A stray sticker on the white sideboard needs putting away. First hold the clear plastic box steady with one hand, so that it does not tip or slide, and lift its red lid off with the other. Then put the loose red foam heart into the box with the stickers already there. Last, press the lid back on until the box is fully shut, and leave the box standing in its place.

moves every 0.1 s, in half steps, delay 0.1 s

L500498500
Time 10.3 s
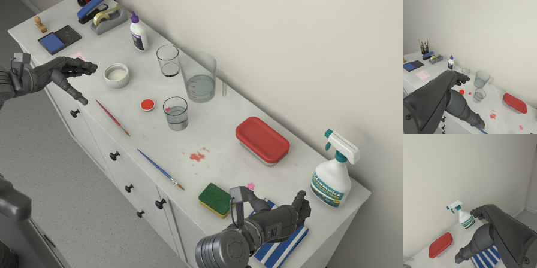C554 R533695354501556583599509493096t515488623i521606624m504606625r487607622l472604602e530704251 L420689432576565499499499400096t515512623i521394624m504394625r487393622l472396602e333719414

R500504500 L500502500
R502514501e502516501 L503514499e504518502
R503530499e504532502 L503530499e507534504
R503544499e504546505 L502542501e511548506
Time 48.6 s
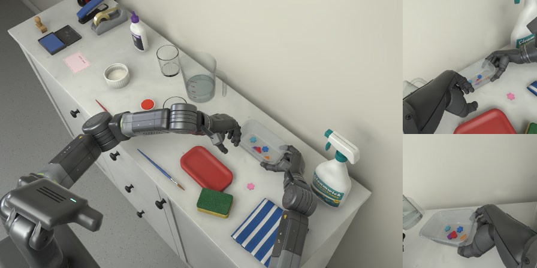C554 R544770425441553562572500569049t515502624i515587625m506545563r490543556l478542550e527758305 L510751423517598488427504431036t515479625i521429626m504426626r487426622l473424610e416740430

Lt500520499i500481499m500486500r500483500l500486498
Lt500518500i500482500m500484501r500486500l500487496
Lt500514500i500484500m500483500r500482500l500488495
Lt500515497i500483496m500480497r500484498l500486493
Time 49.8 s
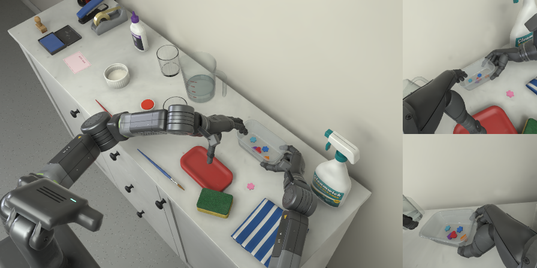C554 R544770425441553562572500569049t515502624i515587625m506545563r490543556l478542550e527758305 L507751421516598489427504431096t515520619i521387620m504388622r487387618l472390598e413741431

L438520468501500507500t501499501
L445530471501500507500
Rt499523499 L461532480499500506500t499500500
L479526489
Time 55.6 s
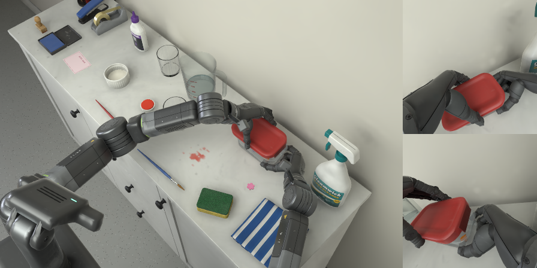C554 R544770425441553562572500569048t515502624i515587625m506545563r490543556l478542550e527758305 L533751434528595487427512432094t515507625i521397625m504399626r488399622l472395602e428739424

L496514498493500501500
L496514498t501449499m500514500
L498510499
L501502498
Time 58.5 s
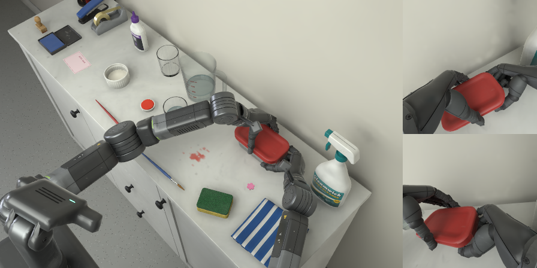C554 R544769425442553562573500569048t515503624i515587625m506545563r490543556l478542550e527758306 L535759433515597481426498433094t516507625i521398625m504399626r487399622l472395602e435736419

hold
hold
Rt500516500i501483499 L498530499
Rt500505500i500494500 L498520499
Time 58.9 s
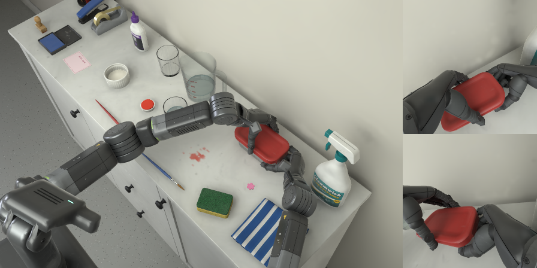C554 R544770425442553562573500569048t515503624i515588625m506545563r490543556l478542550e527758306 L535759433515597481426498433094t517507625i520398625m504399625r488399622l472395602e435737419

R499498502t500499500i500501500 L498510499
R497496501t500499500i500501500 L496502498t500460502i500521504m500510501r500505501
R498494499t500499500i500502500 L496500498t500487503i500507502m500503501r500502500
Rt500499500i500503500 Lt500501500i500499500m500499500r500499500
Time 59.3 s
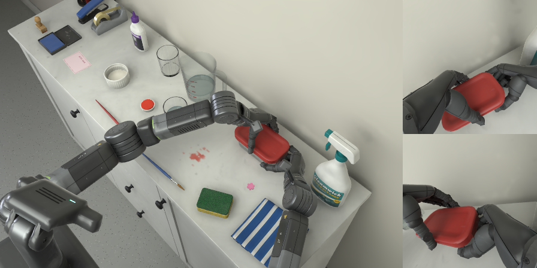C554 R544770425441553562572500569051t515501624i515589625m506545563r490543556l478542550e527758306 L535759433513597481426497433094t517507625i520397625m504398625r487399622l472395602e436736418

Rt500495500i500506500m500499502r500499501l500499501 Lt500501500m500499500r500499500l500498499
Rt500490500i500511500m500499505r500499502l501497503 Lt500501500i500499500m500498500r500498500l500497498
Rt500487498i500513498m500498507r500498506l500499504 L496500498t500501500m500498500r500497500l500497498
Rt500492498m500499507r500499504l501498504 Lt500504499i500497499m500495499r500494499l500496497
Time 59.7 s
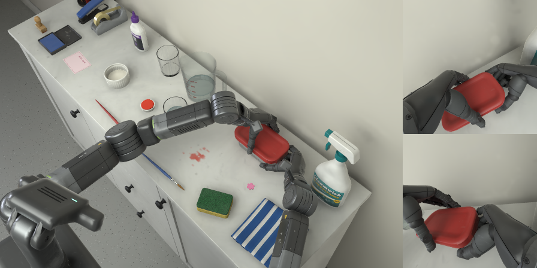C554 R544769425441553562572500569064t515493624i515600625m506544566r490542557l478540552e528757305 L535759433513597481426497433096t517510624i521394624m503396625r487397622l472393601e435736419

Rt500497499m500500506r500497504l500499505 Lt499505498l500496497
Rm500500504r500498503 Ll499496497
Rm500500503r500499503l500500504 L498498499t499502499l500499499
R499498497l501500502 L498494499t499500500i500501500l499501500
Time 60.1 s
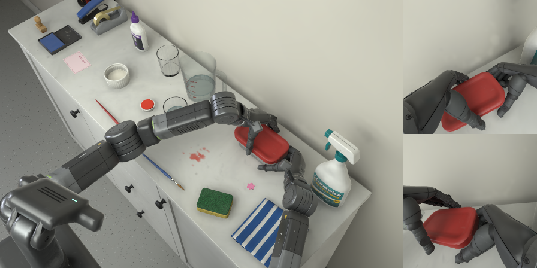C554 R544769425441553562572500569070t515487623i515601625m506543573r490539562l478539557e528757305 L535759433513597481426497433096t516514622i521391623m503392624r487392621l472392599e435736419

R507492490r500500502 L498482499l499502501
R514482482r500501502 L496466498l499500500e504476500
R514456482497500496500 L488444496500502496500e493472510
R510434485492500494500 L475430496503504490500
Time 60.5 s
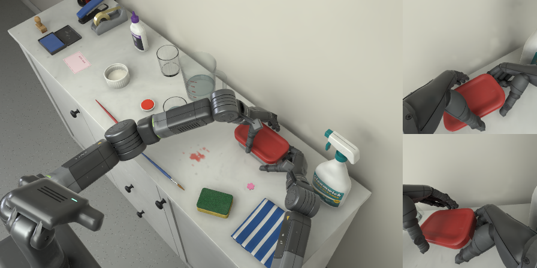C554 R546768423442553562573500569070t515487623i515601625m506543574r490539565l479539559e528757304 L535756433513597481426497433096t515515622i521393623m503392624r487391621l472396602e435734419

R502412488489498490500 L455430492506510480500
R489406486489496490500 L438442490507514474500
R473416470491492491500 L430452488506516471500
R460430455491488491500 L430454488507518470500
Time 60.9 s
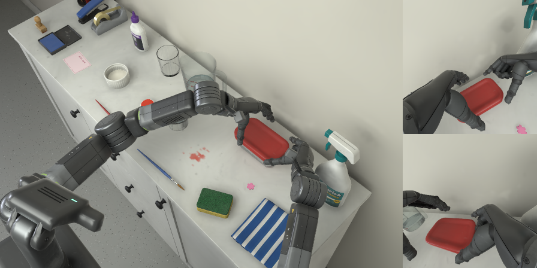C554 R546750420444561557571500570070t515487623i515601625m506543574r490540566l479539559e534744302 L526741432527595484422512439096t515514622i521392623m503392624r487391621l472395602e421736428

R458444447493486492500 L435458486508516472500
R461450450496486495500 L443462488507514474500
R468466461496488498500 L457472491503512481500
R479476476498492499500 L471482494502508488500
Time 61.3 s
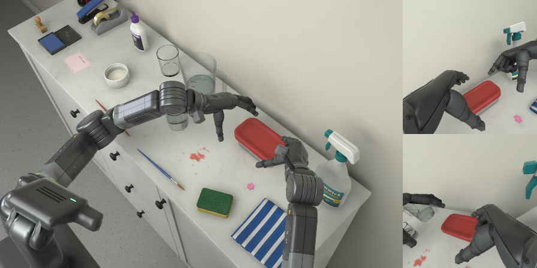C554 R539740410443565550565500576070t515487623i515601625m506543574r490540566l479539559e536741296 L515733429542590485420529448096t515514622i521392623m503392624r487391621l472395602e409741433

R489488487498494499500 L486490497
hold
hold
hold
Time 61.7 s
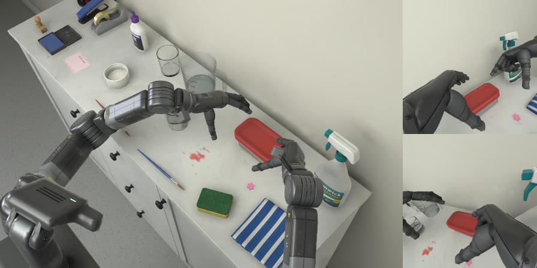C554 R536737407441567546562500579070t515487623i515601625m506543574r490540566l479539559e537740295 L511731429546587485420534451096t515514622i521392623m503392624r487391621l472395602e405743434

hold
hold
hold
hold
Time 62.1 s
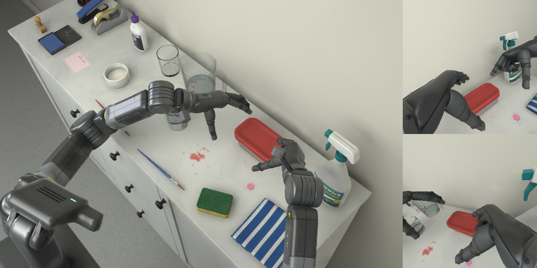C554 R536737407441566546562500579070t515487623i515601625m506543574r490540566l479539559e537740295 L511731429546587484420534451096t515514622i521392623m503392624r487391621l472395602e405743434

hold
hold
hold
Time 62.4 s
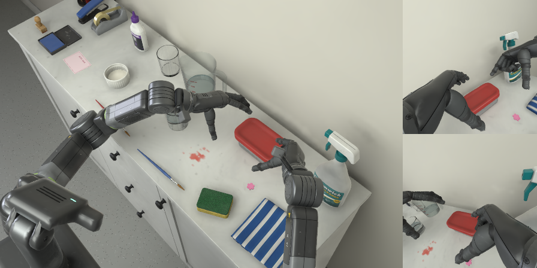C554 R536737407441566546562500579070t515487623i515601625m506543574r490540566l479539559e537740295 L511731429546587484420534451096t515514622i521392623m503392624r487391621l472395602e405743434

hold
hold
hold
hold
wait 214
done
